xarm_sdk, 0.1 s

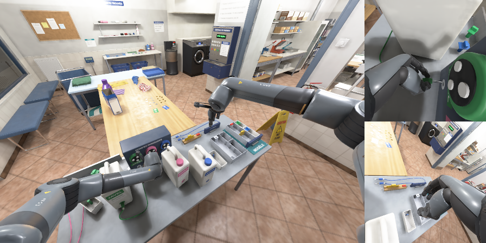R 656 -130 1268, 0 -1 -100, 97 -23 0, 34, tips 17 22 124, 26 72 124, 6 72 124, -13 40 67. L 523 286 936, 57 28 -77, 80 -39 45, 2, tips 16 -34 123, 25 -59 125, 6 -45 63, -14 -43 56. Base. Camera 136 4 1688, 77 3 -63, 4 -100 0
right.set_servo_cartesian([656.0, -130.3, 1267.7, -179.9, 0.4, 76.5])
right.set_gripper_position(301)
right.move_thumb(16.6, 21.7, 123.9)
right.move_index(25.9, 72.4, 124.2)
right.move_middle(5.6, 72.0, 124.3)
right.move_ring(-13.1, 40.3, 66.9)
left.set_servo_cartesian([523.1, 286.0, 935.5, 149.6, -26.5, 78.6])
left.set_gripper_position(14)
left.move_thumb(15.9, -34.1, 123.3)
left.move_index(24.6, -59.3, 124.7)
left.move_middle(5.6, -45.0, 63.4)
left.move_ring(-13.6, -42.8, 56.0)
base.move(0.0, 0.0, 0.0)

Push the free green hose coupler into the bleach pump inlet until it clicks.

right.set_servo_cartesian([656.0, -130.3, 1267.6, -179.9, 0.4, 76.5])
right.set_gripper_position(300)
right.move_thumb(16.5, 20.9, 123.2)
right.move_index(26.0, 72.7, 124.0)
right.move_middle(5.6, 71.9, 124.4)
right.move_ring(-13.2, 40.0, 66.2)
left.set_servo_cartesian([523.2, 285.7, 935.0, 148.9, -27.2, 75.9])
left.set_gripper_position(0)
left.move_thumb(18.4, -44.0, 120.3)
left.move_index(23.5, -49.2, 121.2)
left.move_middle(5.6, -45.0, 63.3)
left.move_ring(-13.6, -42.9, 55.9)
base.move(0.3, 0.0, 0.0)
